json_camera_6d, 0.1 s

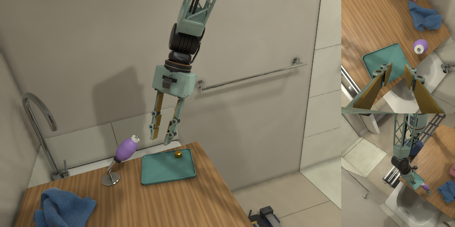R -32 77 946, -22 93 30, -86 -33 38, 43. Base. Camera 638, -14 -87 -48
{"arm": {"position": [-0.032, 0.077, 0.946], "rotation": [-0.452, 0.175, -0.875, -0.864, -0.332, 0.380], "gripper": 0.043}, "base": [0.000, 0.000, 0.000]}

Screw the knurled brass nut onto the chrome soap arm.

{"arm": {"position": [-0.016, 0.083, 0.956], "rotation": [-0.376, 0.305, -0.875, -0.923, -0.213, 0.322], "gripper": 0.043}, "base": [0.000, 0.000, 0.000]}
